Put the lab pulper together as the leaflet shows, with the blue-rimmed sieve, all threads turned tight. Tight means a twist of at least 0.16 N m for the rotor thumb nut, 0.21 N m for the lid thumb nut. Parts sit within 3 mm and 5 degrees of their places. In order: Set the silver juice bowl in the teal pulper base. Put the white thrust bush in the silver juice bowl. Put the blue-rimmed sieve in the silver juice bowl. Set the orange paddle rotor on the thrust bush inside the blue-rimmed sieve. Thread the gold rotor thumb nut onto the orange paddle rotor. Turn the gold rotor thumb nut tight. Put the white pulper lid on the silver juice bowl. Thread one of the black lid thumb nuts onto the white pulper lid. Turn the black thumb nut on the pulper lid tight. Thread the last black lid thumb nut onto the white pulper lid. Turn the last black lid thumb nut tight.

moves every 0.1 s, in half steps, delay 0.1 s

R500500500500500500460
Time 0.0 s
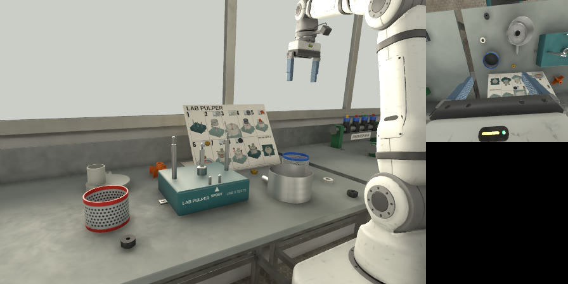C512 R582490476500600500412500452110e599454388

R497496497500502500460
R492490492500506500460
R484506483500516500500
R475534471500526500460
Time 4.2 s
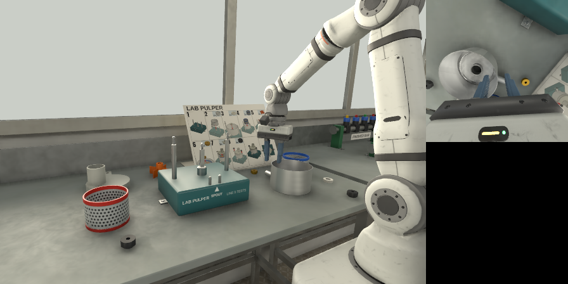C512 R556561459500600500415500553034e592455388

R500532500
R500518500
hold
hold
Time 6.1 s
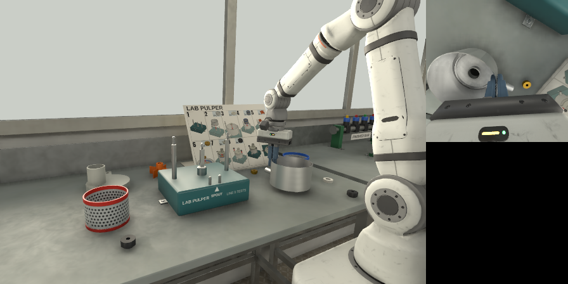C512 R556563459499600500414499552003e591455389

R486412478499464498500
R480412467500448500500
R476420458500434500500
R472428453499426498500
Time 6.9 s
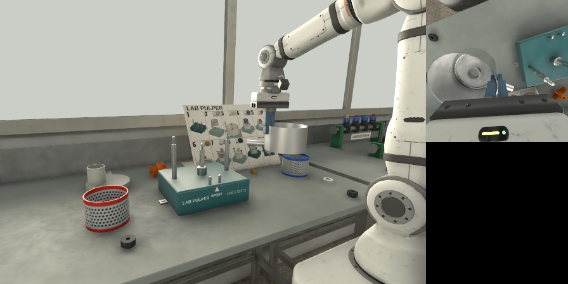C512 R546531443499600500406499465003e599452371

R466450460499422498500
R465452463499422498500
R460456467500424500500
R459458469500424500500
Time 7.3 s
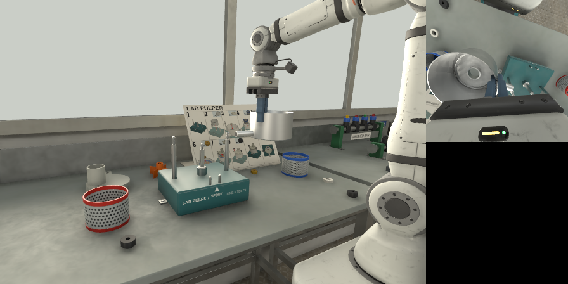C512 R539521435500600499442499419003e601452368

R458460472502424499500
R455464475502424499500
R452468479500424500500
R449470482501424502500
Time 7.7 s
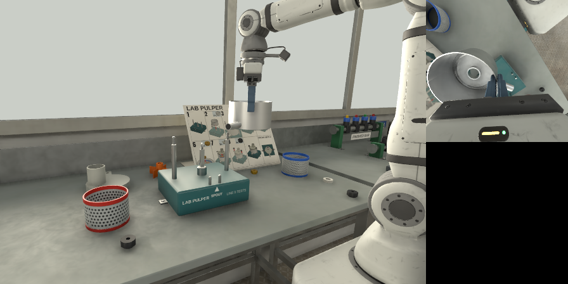C512 R529513428500600500496500400003e600452369

R447474483501424502500
R448478485500424500500
R447488487502424499500
R447500487501426502500
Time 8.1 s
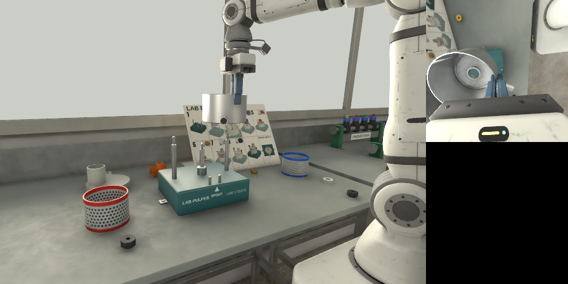C512 R518508425500600499552499414003e595452372

R456526488501436502500
R468552491501452502500
R481572495501470502500
R490580498501486502500
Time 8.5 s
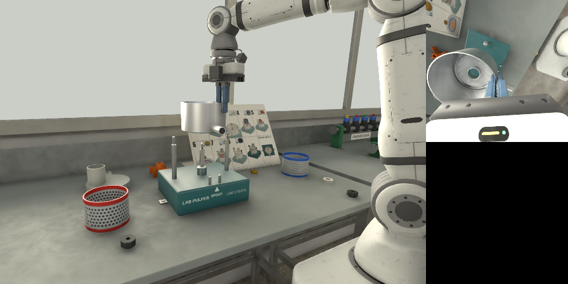C512 R509516423500600499583499444003e589453375

R499584498
R501584497
R502572499501500502500
R500554500
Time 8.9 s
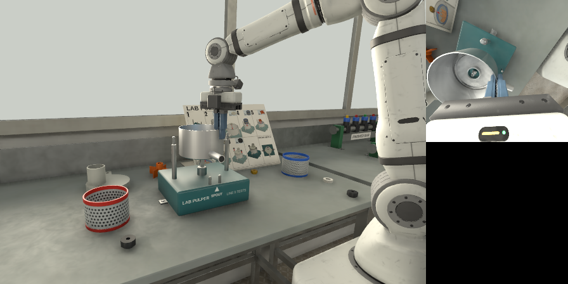C512 R509535422500600499585499447003e586454376

R500532500
R500514500
R502504499
hold
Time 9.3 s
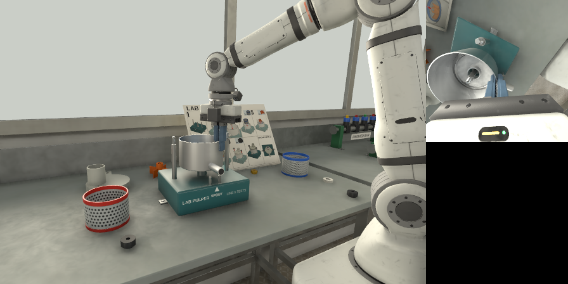C512 R508542422500600500585500448003e584454378

hold
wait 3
R500500500
R503504501502500504500
R503510501
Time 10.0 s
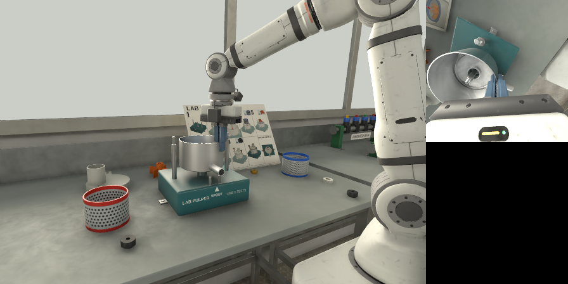C512 R509542422500600500585500447003e584454378

R503512501
R500518500
R500520500
R500522500
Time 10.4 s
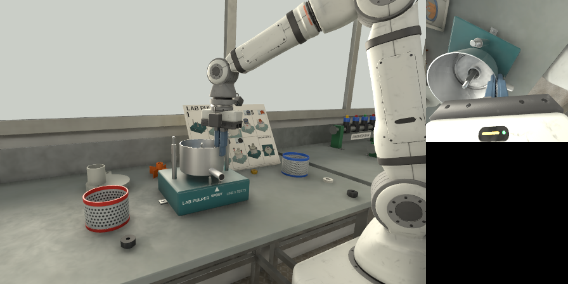C512 R509546423499600500585501447003e584454378

R500520500
R500512500
hold
hold
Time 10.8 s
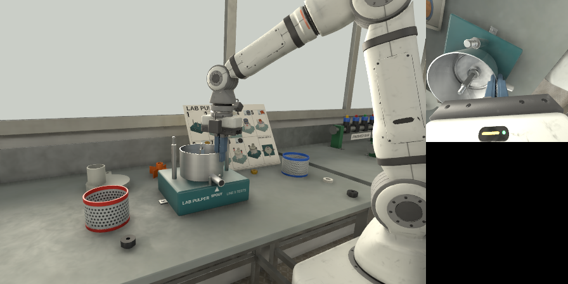C512 R509550423499600500585501447003e583455379

R500500500500500500513
hold
hold
hold
hold
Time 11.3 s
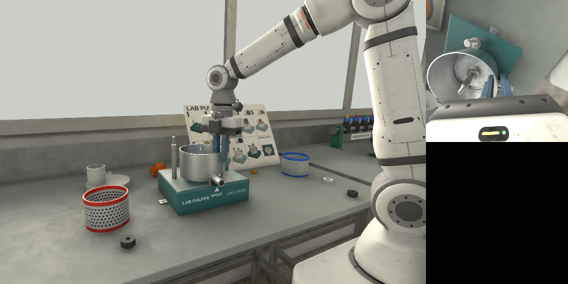C512 R509550423499600500585501448016e582455379

hold
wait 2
R500486500500500500538
R500468500
R503444501
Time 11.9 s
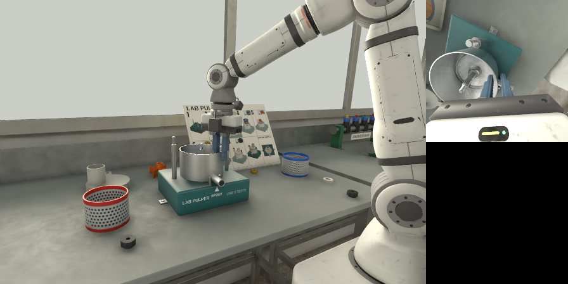C512 R509548423499600500585501447019e583455378

R508428503
R524422510
R545430520
R573458530
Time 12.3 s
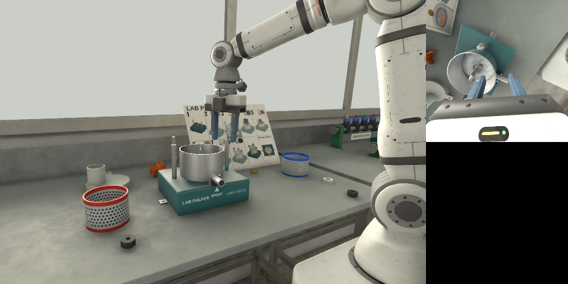C512 R513532424499600500585501448053e588453376

R591492538499498498500
R605520543
R608538546
R612546545502498499500
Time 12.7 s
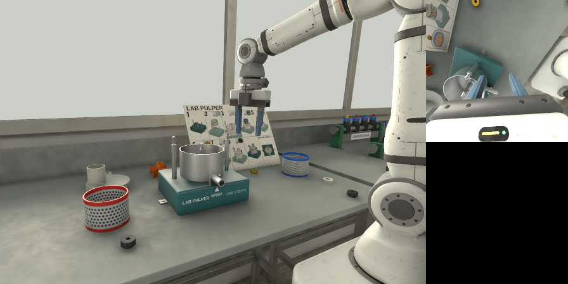C512 R533532433499600500586501448054e597452371

R612550545
R612550547
R611550547499498498500
R612550547
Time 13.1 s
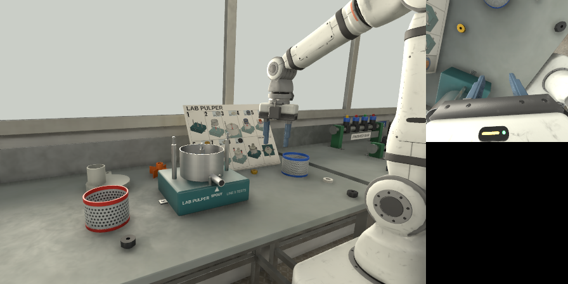C512 R557543443499600500586501449054e601452368

R612552547
R612550547
R611550547501498497500
R611550547
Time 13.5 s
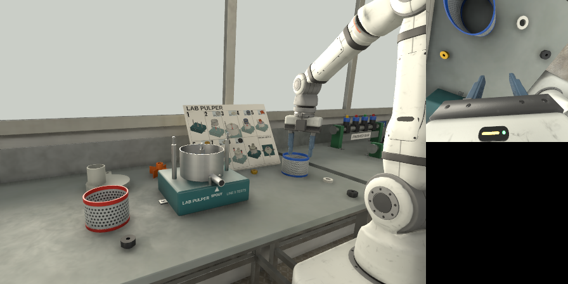C512 R580553453499600499586501450054e601452373

R610552545501498497500
R606554542
R597554540
R569552530502498499500
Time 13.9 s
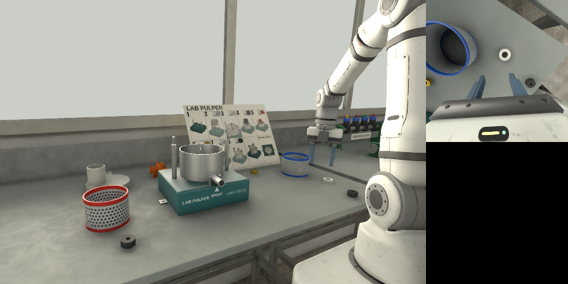C512 R603564463499600499587500451054e602454385

R540548518
R518534508
R508518503
hold
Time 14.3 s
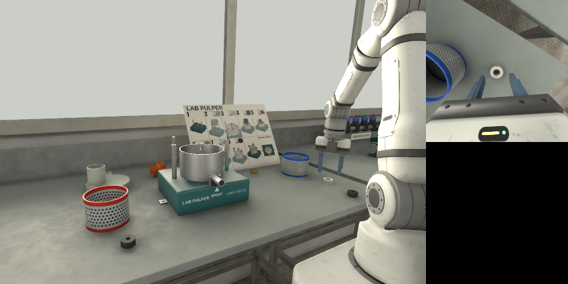C512 R611573467499600500587501451054e605456395

hold
hold
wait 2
R499514503
R500528504
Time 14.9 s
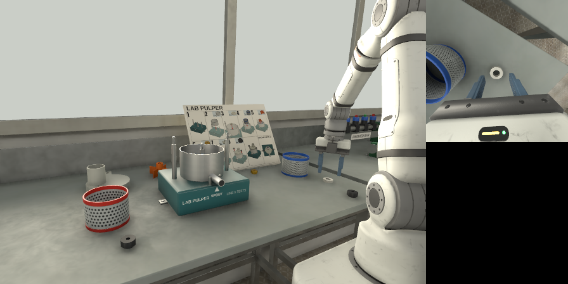C512 R611573467500600501587501451054e605456395

R499534503
R500530500
R500518500
hold
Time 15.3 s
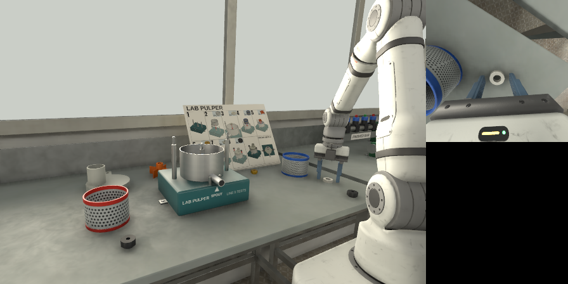C512 R611580467500600500587500451054e606458400

hold
hold
hold
R500500500500500500475
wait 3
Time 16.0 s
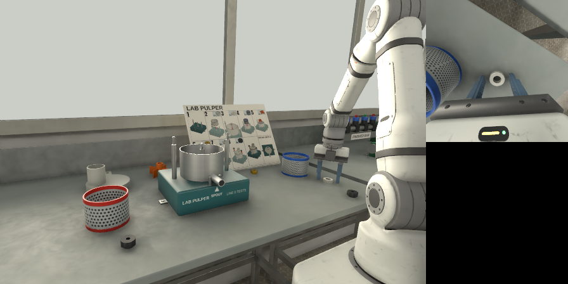C512 R611580467500600500587500451049e606458400

hold
hold
hold
R500500500500500500493
R500500500500500500504
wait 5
R500486500
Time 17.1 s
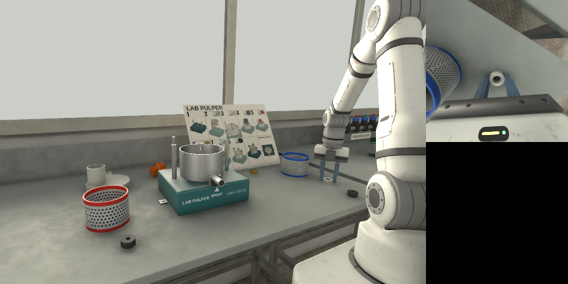C512 R611580467500600500587500451033e606458400

R495470498
R476454488500494500500
R454444478500488500500
R430442466500484500500
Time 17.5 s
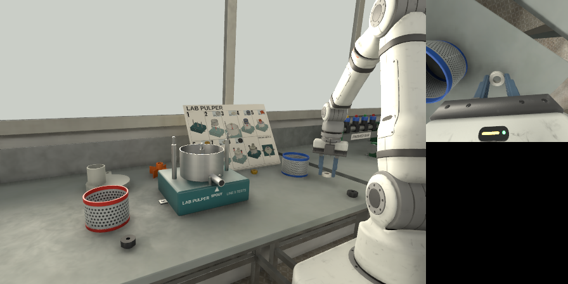C512 R608573466500600500589500454033e605456396

R411444459498480501500
R401446454498478501500
R398448453498476501500
R396448452498476501500
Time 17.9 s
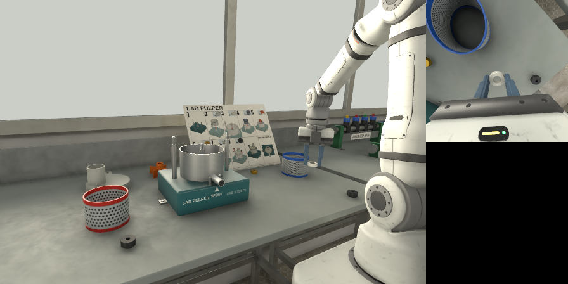C512 R589561456500600500595500468033e601453381

R396448452499476503500
R396450452499476503500
R396450452499476503500
R392450454498476501500
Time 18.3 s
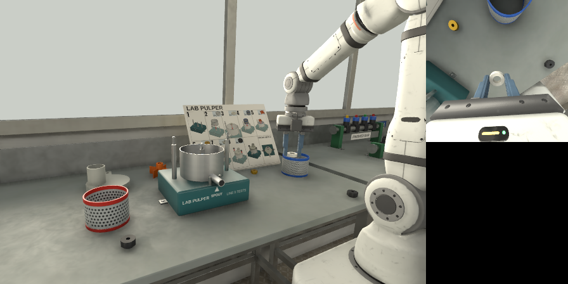C512 R566550446500600500599500486033e601452370

R391452456500474500500
R388456460501474502500
R387458462499474503500
R383462468498474501500
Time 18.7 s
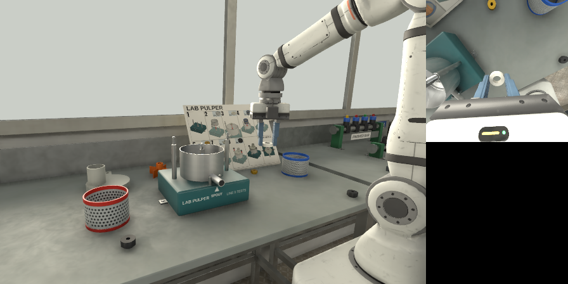C512 R543539436500600501600500505033e601452369

R382468475498476501500
R377476486498476501500
R376484493499474503500
R378494499499474503500
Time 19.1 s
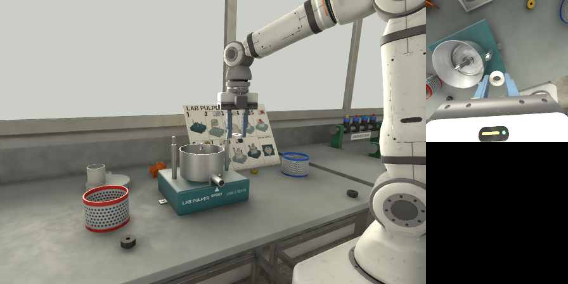C512 R518533431500600500597500524033e591453375

R389502503500478500500
R417514504500484500500
R450526504501490502500
R478522500
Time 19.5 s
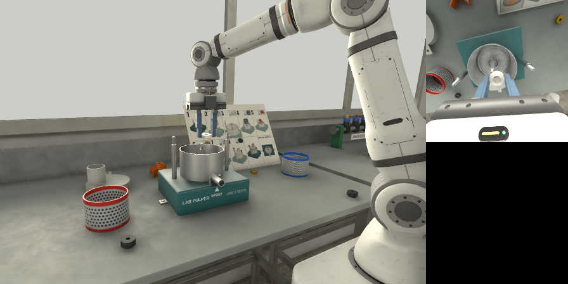C512 R497534431500600500593500538033e575457383

R492514501
R498506501
R500502500
hold
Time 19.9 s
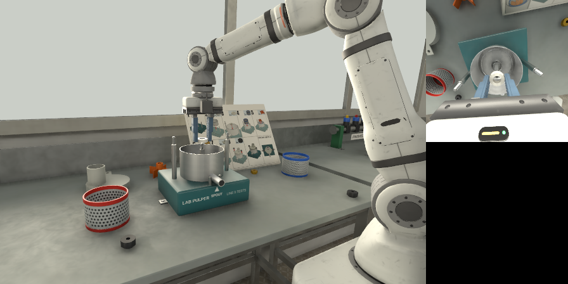C512 R495537431500600501592500538033e573458384

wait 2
R500512500498498501500
R499524498
R499526498
R499520498
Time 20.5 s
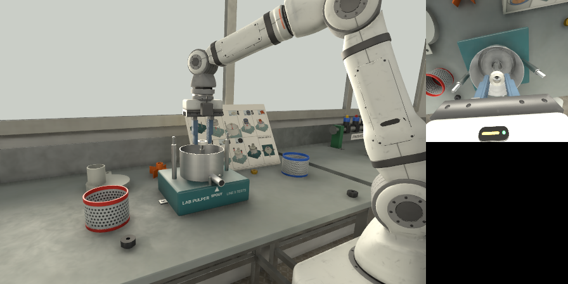C512 R495539431499600500592501539033e572458385

R500516500
R500518500
R500524500
R500534500
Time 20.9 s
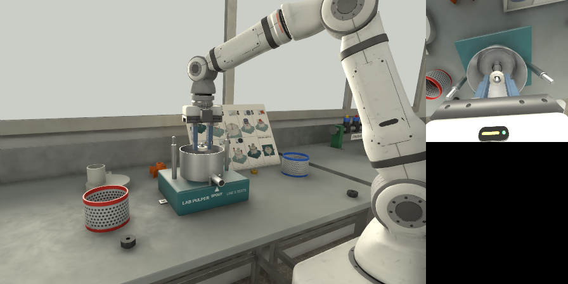C512 R495544431499600500592501539033e571459385

R500546500
R500552500
R500544500
R500528500
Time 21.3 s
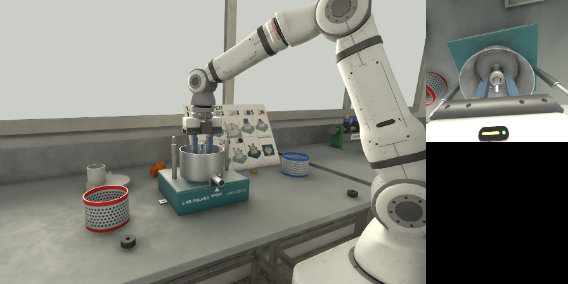C512 R495553431499600500592501539033e569460387

R501512497
hold
hold
R500502500499500498510
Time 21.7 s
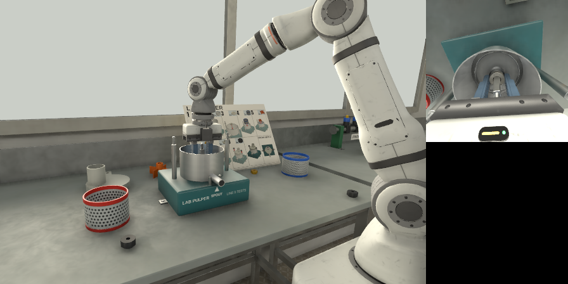C512 R495557431499600500592501539033e568461388

R500502500499500498509
R500502500500500500500
hold
hold
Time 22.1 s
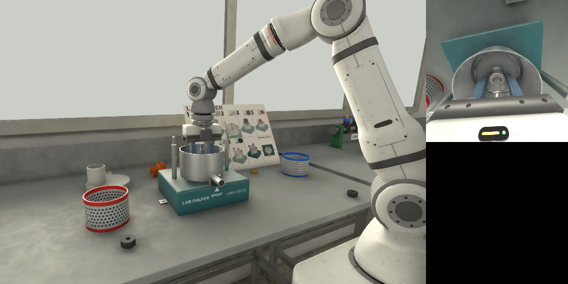C512 R495557431500600500592500539042e567461388

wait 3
R500486500500500500540
R500468500500500500540
R500444500500500500540
R500426500500500500540
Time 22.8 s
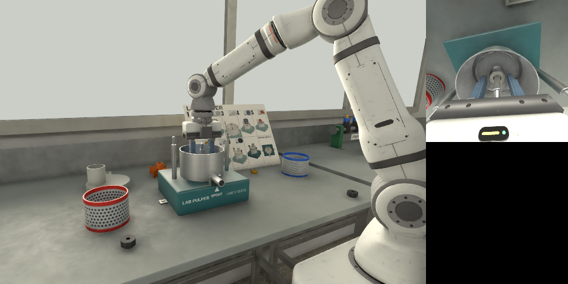C512 R495554431500600500592501539050e569460387

R500414500500500500540
R503410501500500500540
R511408506500502500533
R523412514500504500500
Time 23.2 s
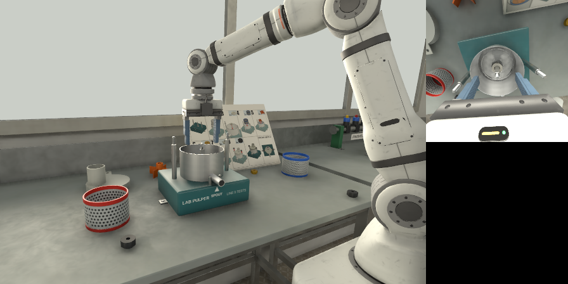C512 R495536431499600500592501539086e573458385

R547430530500508500500
R570454544499514498500
R588486555499516498500
R598514559500518500500
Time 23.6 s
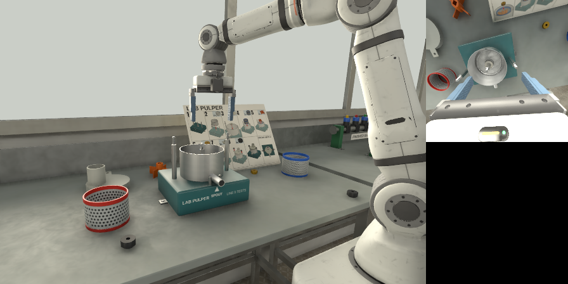C512 R505521437499600500594501533110e580456383

R604532563500520500500
R605538565500518500500
R605542565501518497500
R605542565501520497500
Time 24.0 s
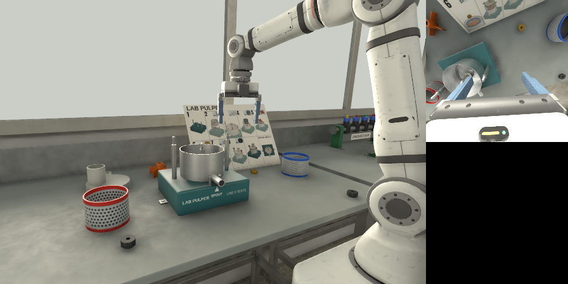C512 R526526451499600499598501520110e588454383

R605542565502520499500
R605544565502518499500
R606544562499518498500
R607544564499520498500
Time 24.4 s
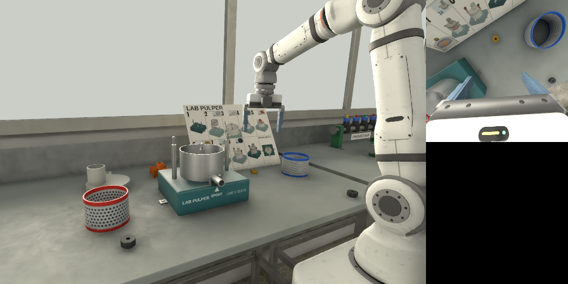C512 R549535465499600500600501505110e592454386

R605544565502520499500
R604544563502518499500
R599546561501518497500
R591548558501516497500
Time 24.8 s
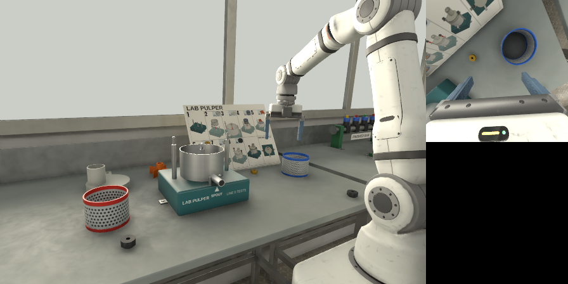C512 R572545479499600499600501491110e595456395

R565548542502512499500
R539544525502506499500
R515532511
R506518504
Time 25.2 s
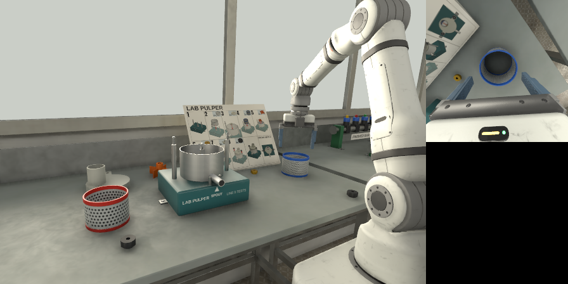C512 R586555488499600500598501482110e598459404

hold
R500502500500502500500
hold
hold
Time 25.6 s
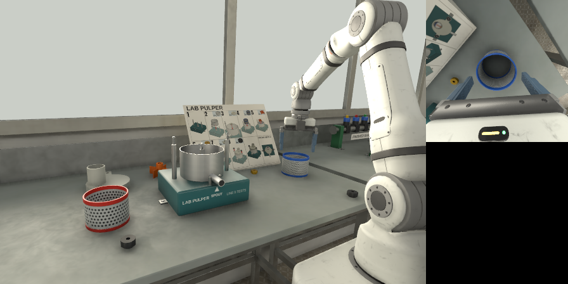C512 R587557489500600500598500481110e598460405

hold
R498514501
R496530502
R498538501
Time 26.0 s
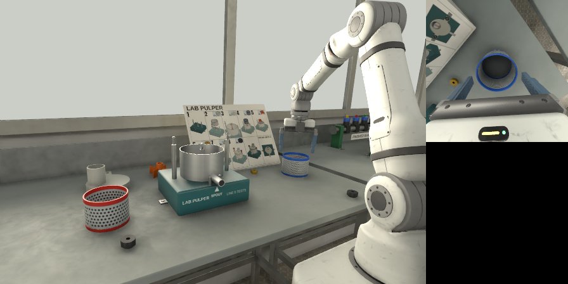C512 R587559489500600500598500481110e598460406

R501534502
R500522500
hold
hold
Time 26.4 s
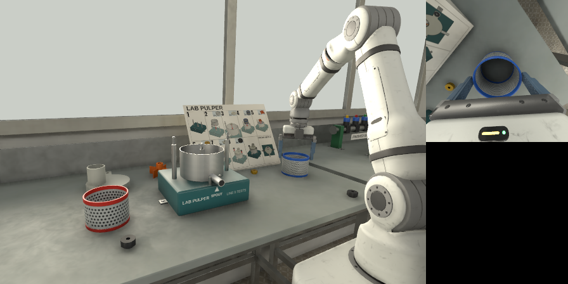C512 R586565489500600500598500481110e597462409

hold
R500498500500500500492
hold
hold
hold
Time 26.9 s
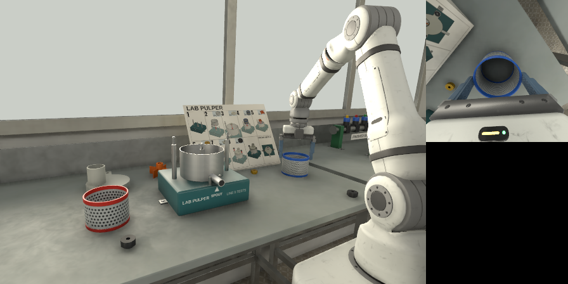C512 R586565489500600500598500481103e597462409

R500500500500500500497
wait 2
R500486500
R500470500
R491446493500498500500
